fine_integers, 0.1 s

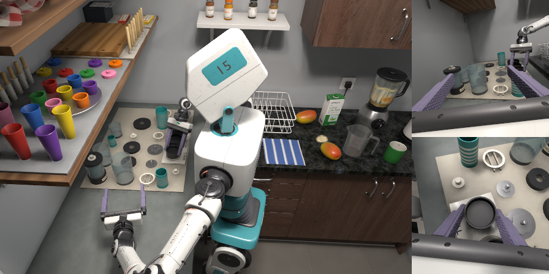R 387 -232 58, 10 55 -83, 98 -19 0, 71. L 422 172 188, 47 -88 0, -88 -47 0, 128. Base. Camera -104 815 1105, 22 -74 -64, -96 -29 1
38734,-23222,5835,-20780,-17181,-6285,7130,42249,17182,18778,15573,-9403,15617,12800,0,0,0

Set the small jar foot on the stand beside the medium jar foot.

38704,-23127,4935,-20783,-17184,-6298,6534,42245,17182,18787,15570,-9402,15618,12800,-6,5,-4
